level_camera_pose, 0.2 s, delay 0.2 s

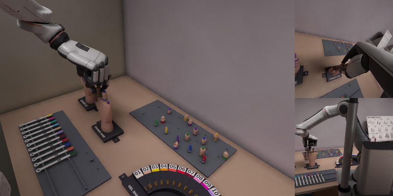R -178 361 624, 6 100 0, 100 -6 -1, 2, tips 22 51 176, 23 84 177, 10 64 89, -14 61 80, -31 59 72. Base. Camera 548, 1 54 84, 100 -2 0
R456590406506600500600494499002t500500500i500500500m500500500r500500500l500500500 B500500500

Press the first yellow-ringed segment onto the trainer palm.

R456592406506600500600494499000t505542480i507460480m500500502r500500501l501500501
